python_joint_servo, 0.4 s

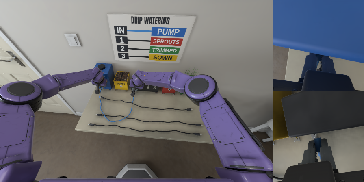R joints 101 0 49 59 96 48 -129, 663 15 54, 39 16 -91, -9 -97 -21, 12. L joints 101 31 52 69 73 60 -162, 688 278 55, 38 14 -91, -9 -98 -19, 12. Torso joints 779. Base. Head 0 49. Camera 126 0 643, 66 0 -75, 0 -100 0
right.servo_j([1.763, 0.000, 0.857, 1.036, 1.673, 0.840, -2.249])
right.gripper.move(0.012)
left.servo_j([1.763, 0.541, 0.914, 1.197, 1.269, 1.049, -2.821])
left.gripper.move(0.012)
torso.move(0.779)
base.move(0.000, 0.000, 0.000)
head.move(0.001, 0.852)

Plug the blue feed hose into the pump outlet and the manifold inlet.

right.servo_j([1.719, -0.026, 0.868, 0.936, 1.685, 0.850, -2.313])
right.gripper.move(0.000)
left.servo_j([1.722, 0.496, 0.934, 1.096, 1.294, 1.034, -2.862])
left.gripper.move(0.000)
head.move(0.003, 0.852)
